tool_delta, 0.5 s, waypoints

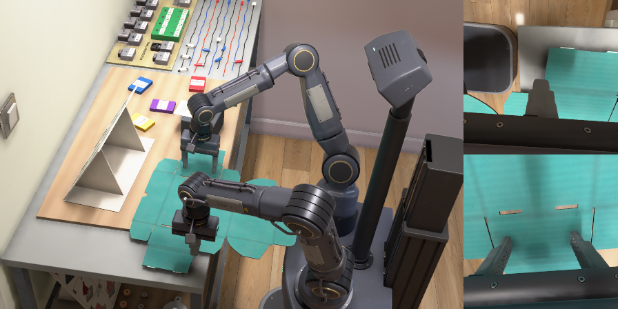R -26 1303 1398, 0 100 0, -98 0 20, 80. L -26 1275 1048, 0 100 0, -98 0 19, 0. Base. Camera 1330, 4 67 75, 100 -6 0

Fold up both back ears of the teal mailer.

R510524490500500500460 L500501501 B500500500
